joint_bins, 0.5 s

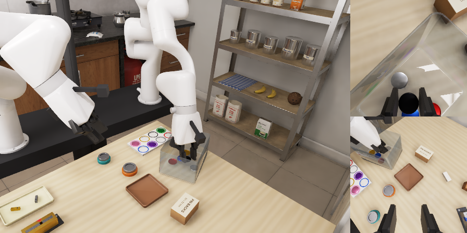R joints -62 54 110 119 121 -52 -164, 491 -175 985, 38 45 -81, 77 -64 0, 37. L joints 44 21 -20 127 15 14 -4, 570 116 814, 33 -10 -94, -29 -96 0, 31. Camera 1045 -420 1399, -61 59 -52, 66 75 7

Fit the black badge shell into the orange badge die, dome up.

128 128 128 128 128 128 128 106 149 96 108 122 94 164 156 80
